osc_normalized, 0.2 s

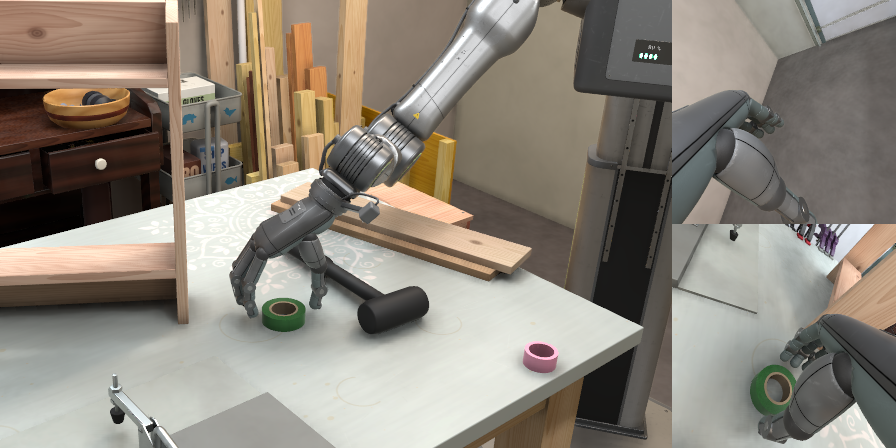R 668 -561 32, 0 0 -100, 50 -87 0, 79, tips 18 7 148, 25 103 149, 5 104 149, -15 105 145, -33 103 130. L 689 495 222, 0 0 -100, -100 0 0, 114, tips 18 13 147, 25 -124 148, 5 -124 149, -15 -125 145, -33 -123 122. Camera 1721 -225 675, -88 -22 -42, -26 96 4

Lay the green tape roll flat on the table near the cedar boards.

[0.001, 0.001, -0.036, 0.000, 0.000, 0.000, -0.07, 0.000, 0.040, 0.000, 0.000, -0.047, 0.000, 0.000, -0.039, 0.000, 0.000, -0.044, 0.000, 0.001, -0.022, 0.006, 0.000, 0.000, 0.000, 0.000, 0.000, 0.000, -1.00, 0.000, 0.000, 0.000, 0.000, 0.000, 0.000, 0.000, 0.000, 0.000, 0.000, 0.000, 0.000, 0.000, 0.000, 0.000]
